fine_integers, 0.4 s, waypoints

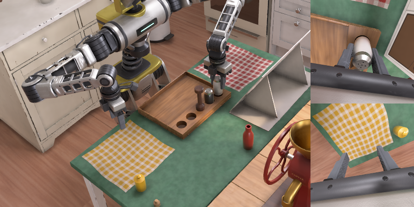R 303 -367 211, 1 0 -100, 97 -26 1, 64. L 372 124 86, 0 -1 -100, 100 1 0, 40. Base. Camera 1312 -1004 1320, -58 47 -67, 71 70 -12
30268,-36677,21100,24834,19116,61,6435,37190,12438,8650,22131,22287,-114,3960,0,0,0

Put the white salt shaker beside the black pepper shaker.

30267,-36663,21111,24833,19115,61,6435,37205,12614,7768,22119,22206,-143,2972,-22,-4,2
